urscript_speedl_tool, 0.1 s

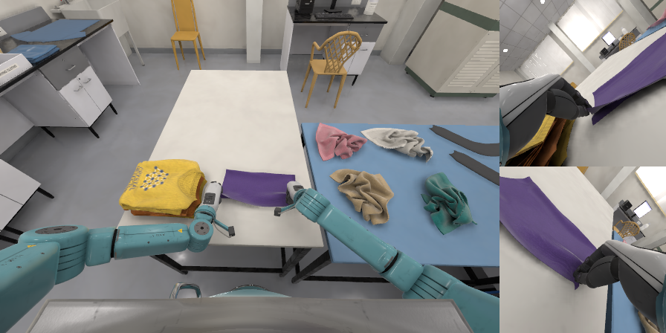R 151 633 328, 0 100 2, 4 -2 100, 0, tips 14 45 124, 22 48 125, 5 45 125. L -116 616 361, 2 82 57, -3 57 -82, 0, tips 12 -46 124, 21 -47 125, 3 -49 124. Base. Head 0 52. Camera 1447, 0 79 62, 100 0 0

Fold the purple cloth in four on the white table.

speedl(in_tool([0.000, 0.004, -0.055, -0.06, 0.02, 0.00]), a=5) # right
rq_move(255) # right
set_thumb([0.000, 0.000, 0.000]) # right
set_index([0.000, 0.000, 0.000]) # right
set_middle([0.000, 0.000, 0.000]) # right
speedl(in_tool([0.010, -0.033, -0.026, -0.06, 0.04, -0.02]), a=5) # left
rq_move(254) # left
set_thumb([0.000, 0.000, 0.000]) # left
set_index([0.000, 0.000, 0.000]) # left
set_middle([0.000, 0.000, 0.000]) # left
set_base([0.000, 0.000, 0.00])
set_head([0.00, 0.00])
